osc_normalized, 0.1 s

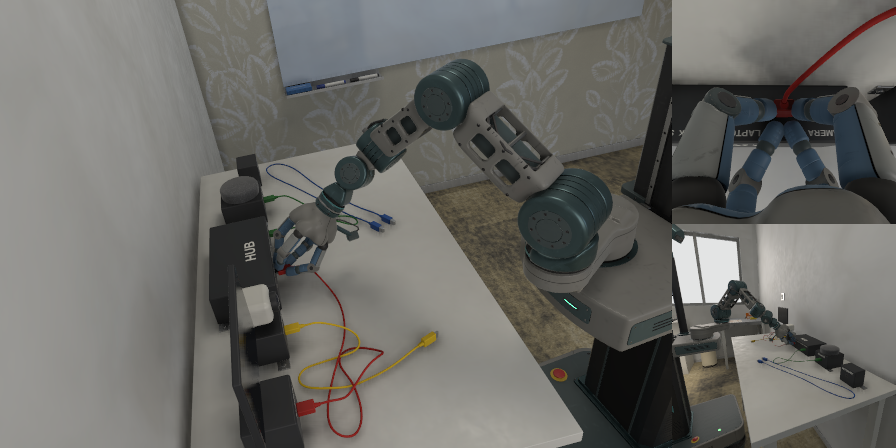R 630 -273 60, 71 -7 -70, 56 65 50, 15, tips 0 -22 156, 23 0 155, 0 12 158, -13 0 158. Base. Camera 705 646 778, -18 -80 -57, -94 31 -13

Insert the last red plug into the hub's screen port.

[-0.005, -0.001, 0.000, 0.007, -0.028, -0.003, 1.00, 0.000, 0.000, 0.000, 0.000, 0.000, 0.000, 0.000, 0.000, 0.000, 0.000, 0.000, 0.000, 0.000, 0.000, 0.000]
